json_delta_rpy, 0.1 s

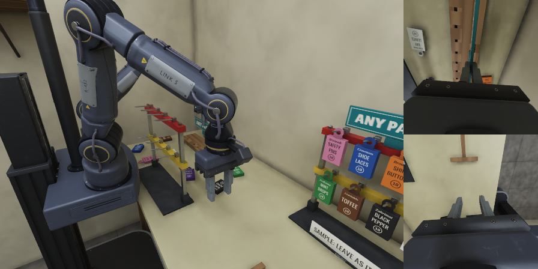R 293 -510 224, 0 0 -100, -100 -5 0, 40. L 614 127 156, 1 0 -100, 100 0 1, 5. Base. Camera 49 -870 559, 44 81 -38, 87 -49 -2

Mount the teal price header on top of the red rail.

{"left": {"position": {"x": -14.8, "y": -12.3, "z": 14.3}, "rotation": {"roll": 0.2, "pitch": 0.3, "yaw": 0.4}, "grip": 0.00}}
